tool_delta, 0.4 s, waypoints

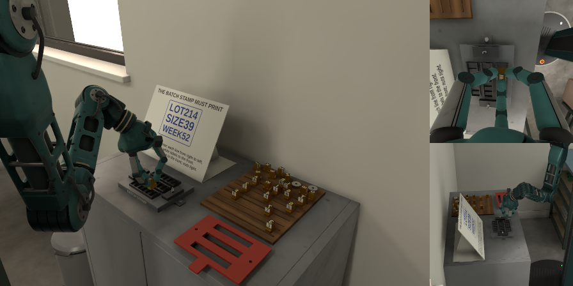R -175 457 731, 20 98 -6, -93 17 -32, 13, tips 0 -17 153, 14 8 152, -10 6 151. Base. Camera 1426, 0 43 90, 100 0 0

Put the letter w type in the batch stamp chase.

R500501504498500500487t500505498i493498497m502499498 B500500500
